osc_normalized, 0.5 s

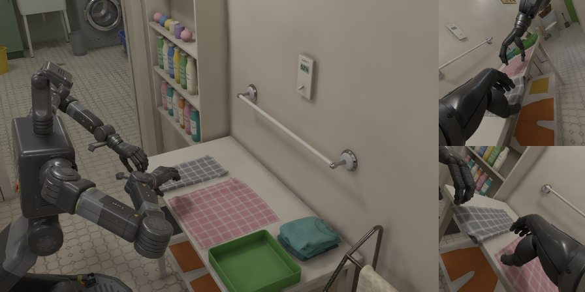R 440 -46 814, 37 26 -89, 73 51 46, 62, tips 15 8 124, 21 84 125, 4 86 125, -12 84 122, -28 85 109. L 374 137 791, 23 -42 -88, -42 77 -48, 39, tips 15 -20 124, 21 -74 126, 4 -74 125, -12 -75 122, -28 -77 109. Base. Camera 9 -1461 1841, 37 78 -50, 90 -44 -2

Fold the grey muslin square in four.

[-0.195, 0.020, -0.059, 0.115, -0.141, 0.055, 0.11, 0.002, 0.089, -0.007, 0.000, -0.047, -0.001, 0.000, -0.036, -0.001, 0.000, -0.016, 0.000, 0.000, -0.008, -0.001, 0.008, 0.063, -0.042, -0.128, -0.093, 0.137, 0.17, 0.000, 0.000, 0.000, 0.000, 0.000, 0.000, 0.000, 0.000, 0.000, 0.000, 0.000, 0.000, 0.000, 0.000, 0.000, 0.000, 0.000, 0.000]
